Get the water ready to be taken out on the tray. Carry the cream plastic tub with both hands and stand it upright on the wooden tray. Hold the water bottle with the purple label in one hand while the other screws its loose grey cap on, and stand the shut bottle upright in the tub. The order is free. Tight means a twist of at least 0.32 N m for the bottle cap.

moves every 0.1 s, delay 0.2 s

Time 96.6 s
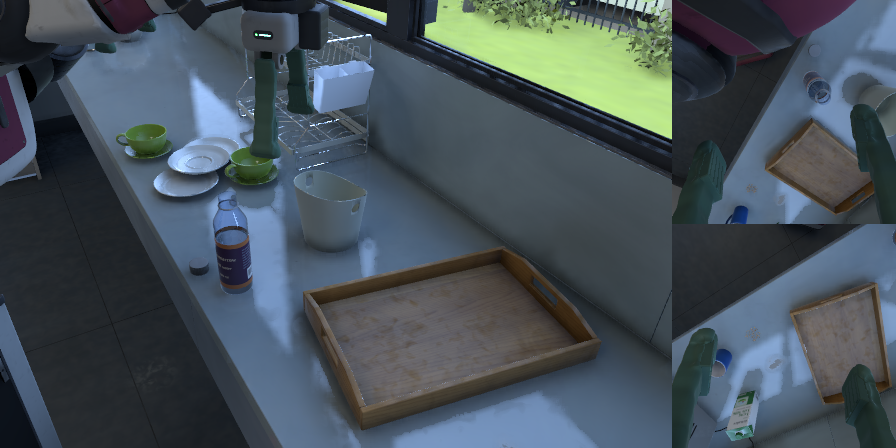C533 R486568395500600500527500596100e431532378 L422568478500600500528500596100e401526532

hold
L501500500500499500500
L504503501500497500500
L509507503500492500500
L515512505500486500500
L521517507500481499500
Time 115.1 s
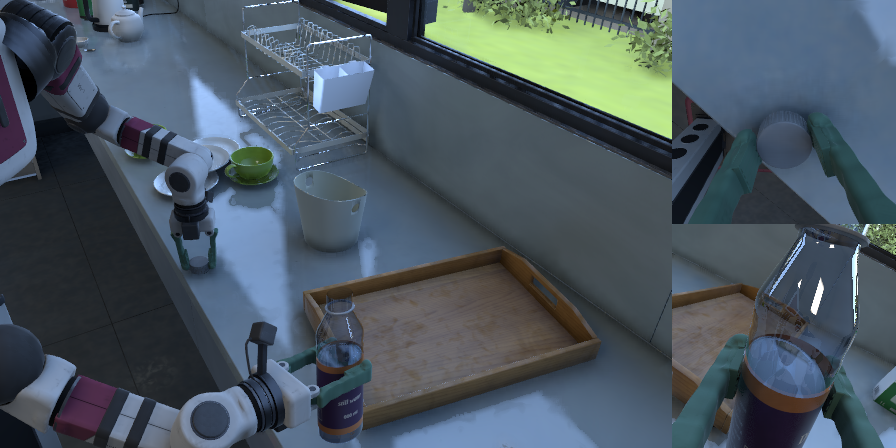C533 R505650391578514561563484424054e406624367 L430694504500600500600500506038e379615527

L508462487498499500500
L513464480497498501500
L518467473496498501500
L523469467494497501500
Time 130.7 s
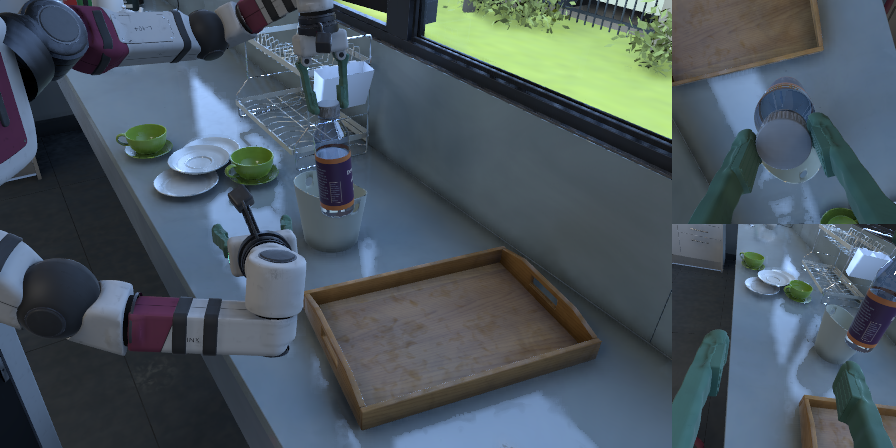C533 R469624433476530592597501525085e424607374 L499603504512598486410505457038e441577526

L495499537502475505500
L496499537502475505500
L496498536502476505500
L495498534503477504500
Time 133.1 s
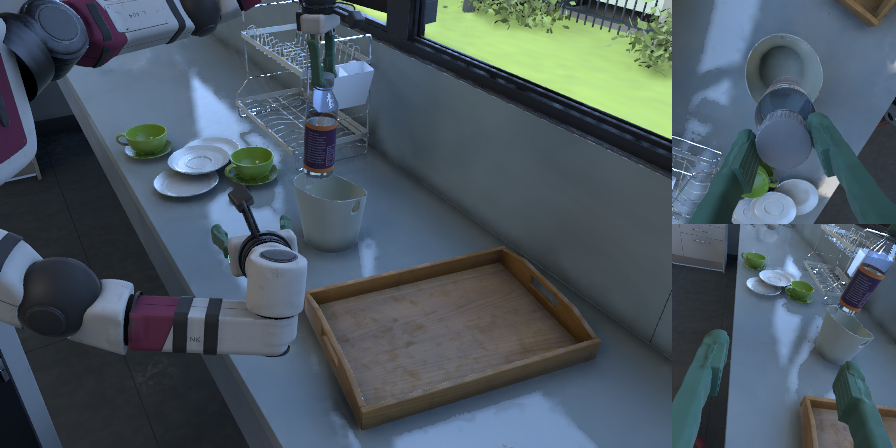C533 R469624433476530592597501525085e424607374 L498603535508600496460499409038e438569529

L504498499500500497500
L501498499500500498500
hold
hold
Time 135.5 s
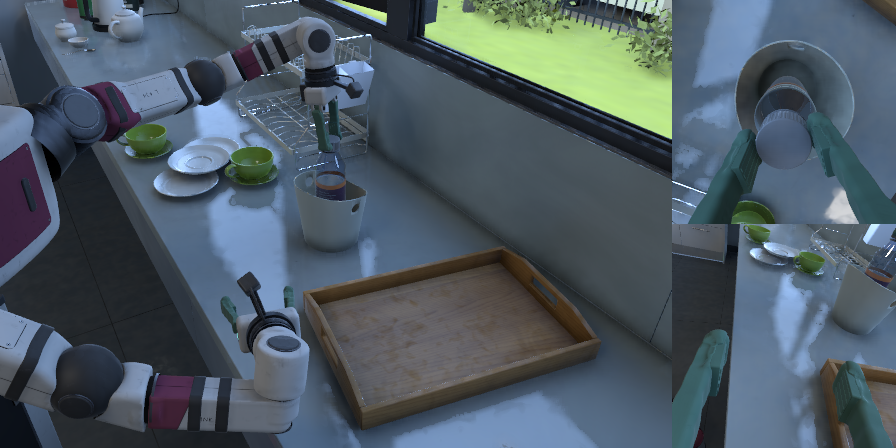C533 R469659432476530592597501525085e424642374 L500639534513599495459501409038e437605530

hold
hold
hold
L499502499
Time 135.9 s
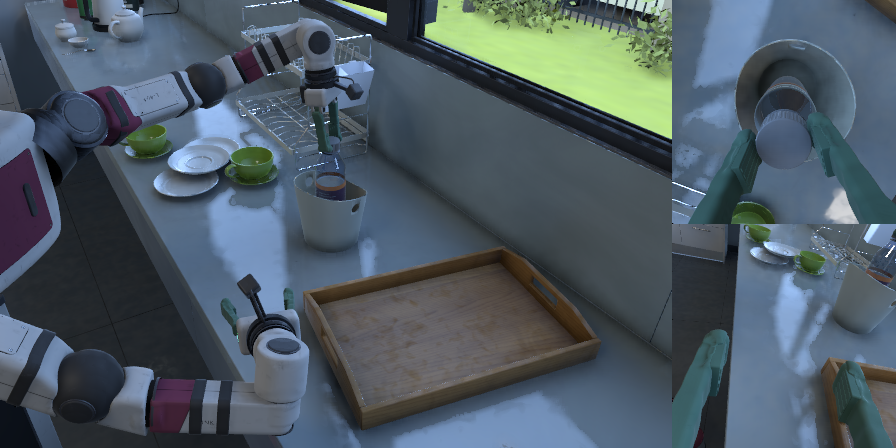C533 R469659432476530592597501525085e424642374 L500639534513599495459501409038e437605530

L499505499
L499508499
L499510499499500499500
L499509499
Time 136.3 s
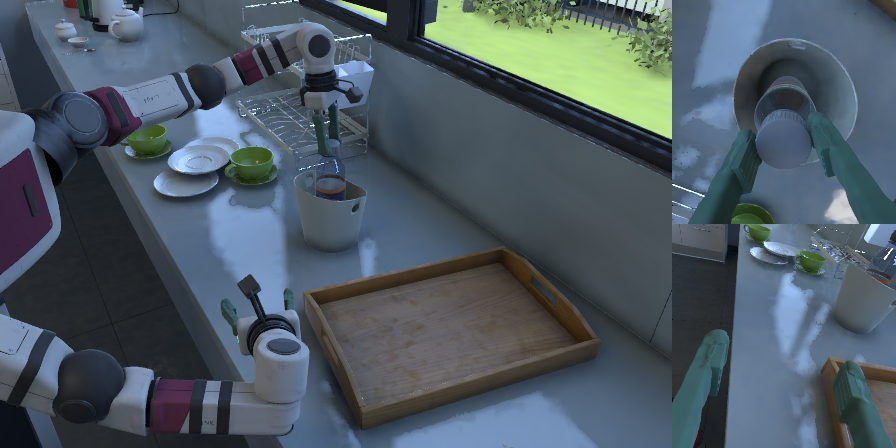C533 R469660432476530592597501525085e424642374 L500642534513599495460501409038e437606530

L499506500
L499502500
hold
R500500500
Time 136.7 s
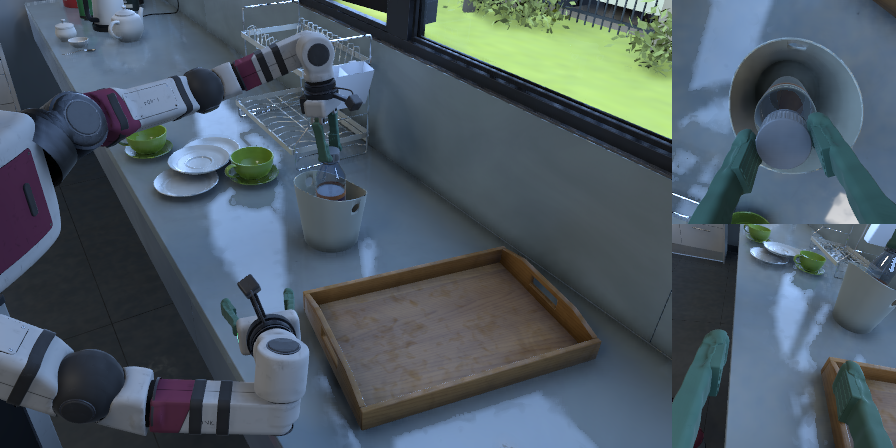C533 R469659432476530592597501525085e424642374 L500645534514599494460500409038e436608531

hold
hold
L500498500
hold
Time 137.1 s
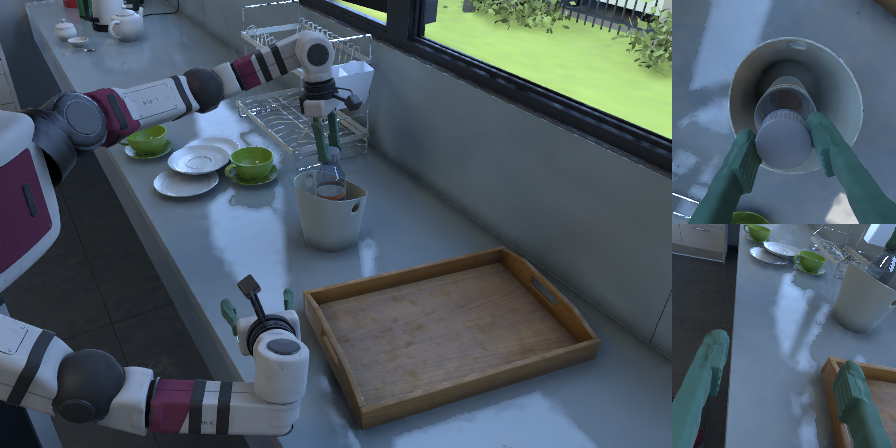C533 R469660432476530592597501525085e424642374 L500645534514599494460500409038e436608531

hold
L499498499
L499500499500500499514
L499500499500500500500
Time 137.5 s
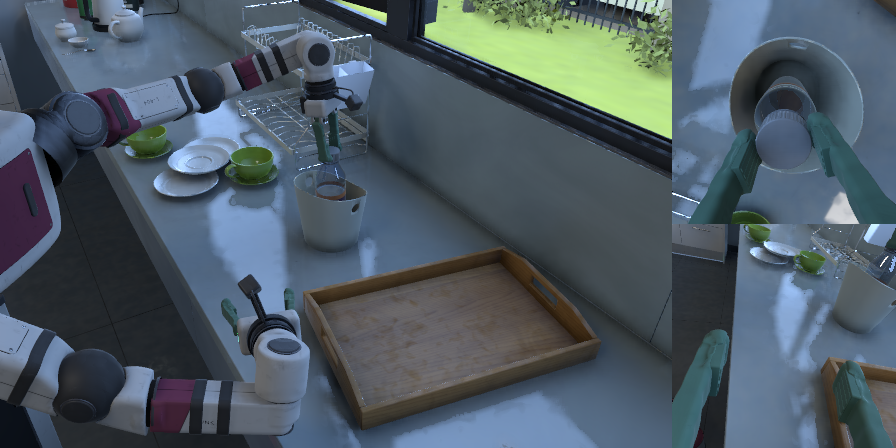C533 R470660432476530592597501525085e424642374 L500645534514599494460500409038e436608531

L499501499
hold
hold
hold
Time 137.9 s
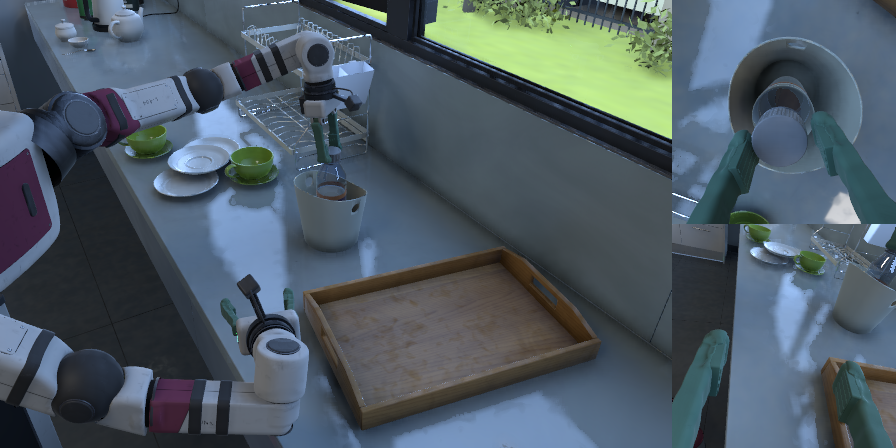C533 R469659432476530592597501525085e424642374 L500645534514599494460500409048e436608531

hold
hold
hold
hold
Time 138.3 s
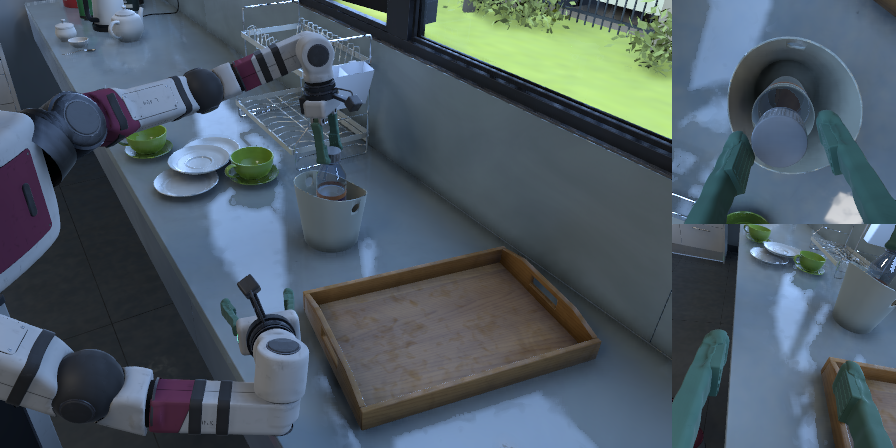C533 R469659432476530592597501525085e424642374 L500645534514599494460500409053e436608531

hold
L499495501
L497488503
L494485509499496499500
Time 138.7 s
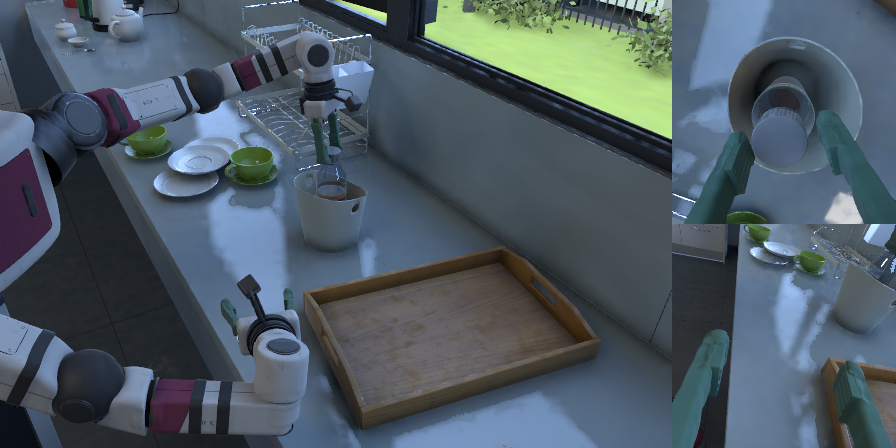C533 R469660432476530592597501525085e424642374 L500644534514599494460500409053e436607531

L492486517498491498500
L488492528497485497500
L486498536496481497500
L487507535495479496500
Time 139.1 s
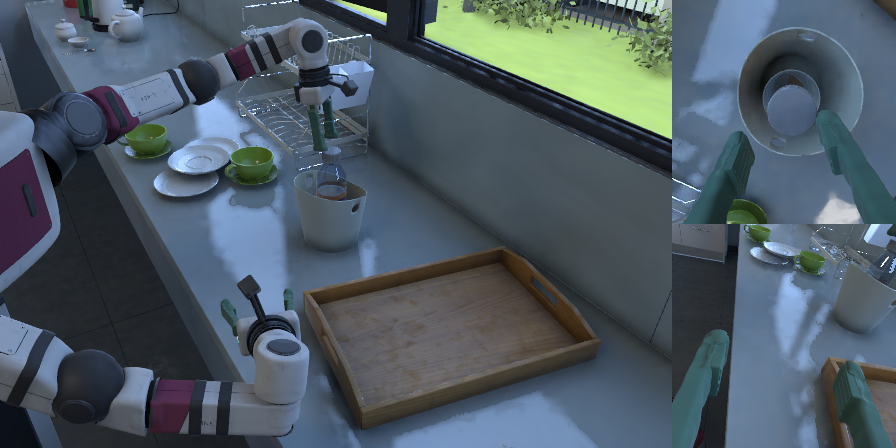C533 R469660432476530592597501525085e424642374 L497639540516598493468499405053e434604533

L489516528495478496500
L493526517496477496500
L496534507496477496500
L498533501496481496500
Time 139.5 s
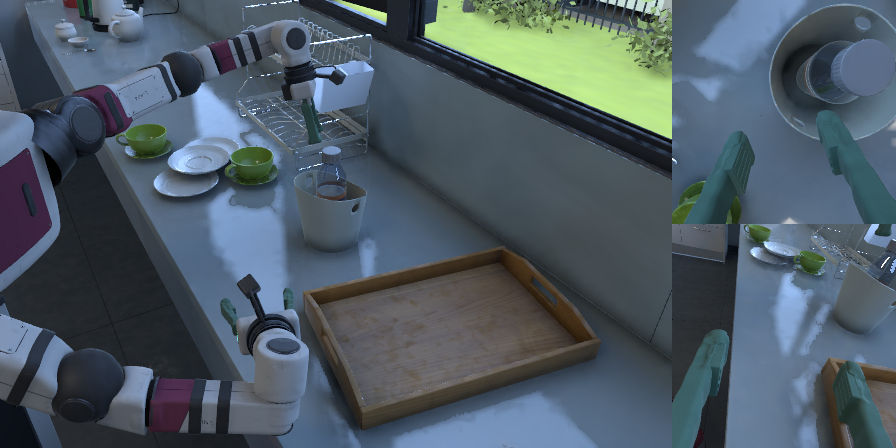C533 R469659433476530592597501525085e424642374 L492646554525597493505491401053e423603539

L499526500497486497500
L499515500499492498500
L500505499
hold
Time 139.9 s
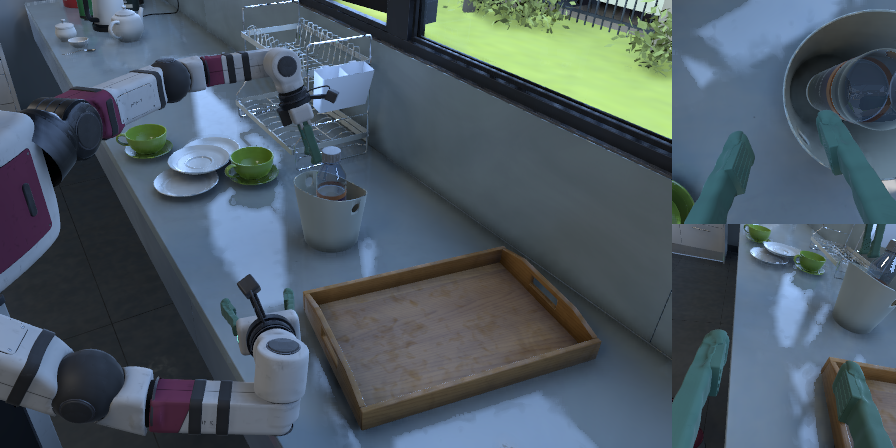C533 R469659432476530592597501525085e424642374 L491657555531595495526486405053e417606541

L500499499500500500500
hold
L500500500500500500473
L501504500
L503510499
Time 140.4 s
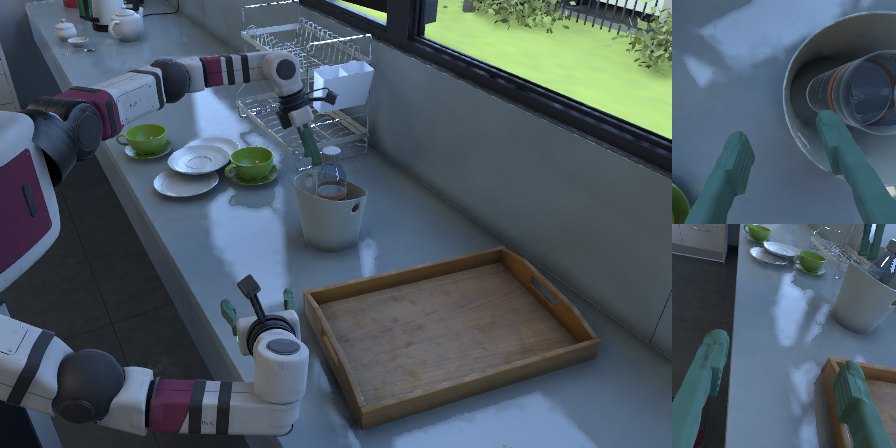C533 R469660432476530592597501525085e424642374 L491657554531595495527486405053e417606541

L505516498
L506520498
L507523497
L507523497
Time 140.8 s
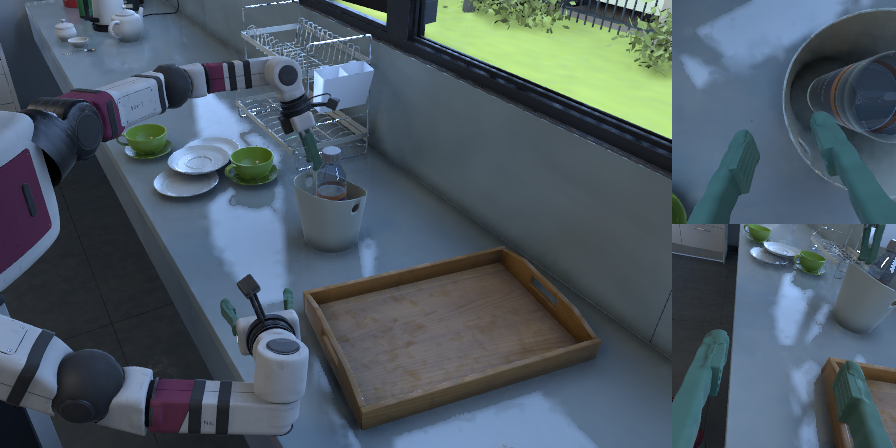C533 R469659432476530592597501525085e424642374 L493663554531595495527486405035e419612540

L506518498
L504513499500500499500
L502508499
hold
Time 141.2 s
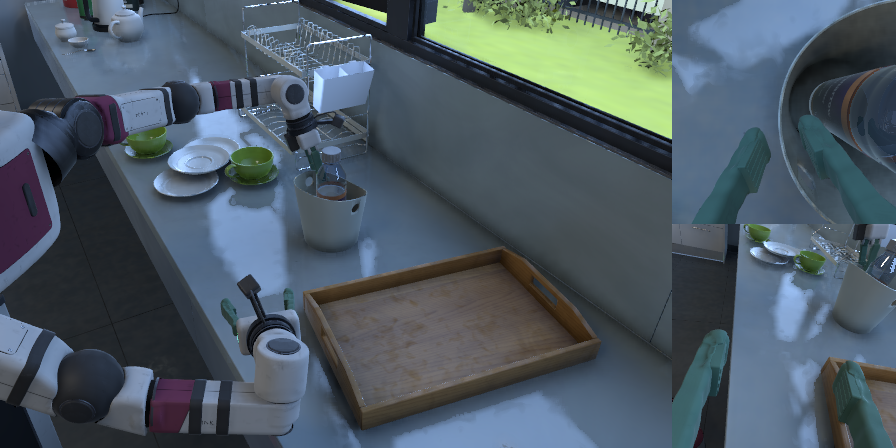C533 R469660432476530592597501525085e424642374 L496672553531595495527486405026e422618537

hold
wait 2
L500500500
L501500501
hold
